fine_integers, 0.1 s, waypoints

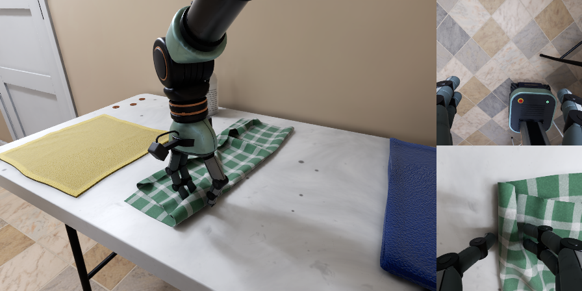R 223 -490 766, -6 -4 -100, 78 62 -7, 36, tips 0 -27 146, 12 26 147, -12 26 147. L 544 237 833, 0 0 -100, 0 -100 0, 126, tips 0 75 145, 12 -74 147, -12 -74 147. Camera -177 -426 1078, 86 -22 -47, -25 -97 -2
22305,-48998,76610,-13514,-27982,943,3592,0,-2674,14562,1151,2623,14653,-1151,2634,14666,54410,23677,83337,-31396,7,33,12610,0,7515,14544,1151,-7409,14652,-1152,-7409,14652

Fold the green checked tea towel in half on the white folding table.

22214,-49194,76558,-13484,-27969,995,2705,0,-1997,14428,1151,2112,14538,-1152,2123,14551,54413,23656,83300,-31404,8,15,12610,0,7516,14543,1152,-7410,14652,-1151,-7410,14652
